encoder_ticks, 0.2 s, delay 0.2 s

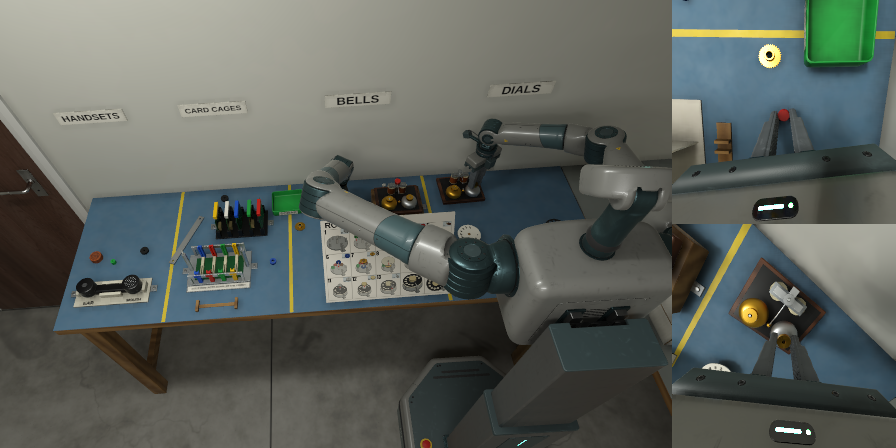R joints 80 8 -104 65 -93 72 -153, 691 -14 73, 0 -1 -100, 52 -85 0, 25. L joints 80 53 -115 73 -98 63 -52, 615 548 16, -4 21 -98, 98 19 0, 21. Torso joints 908. Base. Camera -423 542 1421, 58 -1 -81, -5 -100 -2
2960,2141,859,2788,994,2865,308,25,2953,2646,738,2880,932,2766,1452,21,908,0,0,2048

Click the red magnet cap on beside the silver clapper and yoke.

2955,2139,858,2782,991,2861,305,0,2952,2646,738,2880,933,2765,1452,0,908,0,0,2048
